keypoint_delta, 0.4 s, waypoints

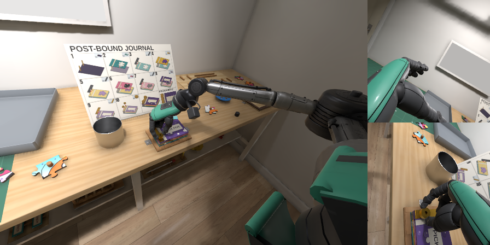R -29 382 371, 1 100 -1, -100 1 -2, 0, tips 4 37 124, 27 58 125, 6 45 69, -10 42 62, -21 40 56. L -470 154 -114, 17 14 98, 89 41 -21, 96, tips 15 12 123, 21 -106 124, 4 -106 125, -13 -107 122, -28 -104 102. Base. Head -37 29. Camera 440, 10 64 76, 99 -15 0

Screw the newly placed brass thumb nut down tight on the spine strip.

R500500500504500500495500500t514509496i493491495m500500499r500500500l500500500 L500500501500500499500499500 B500500500
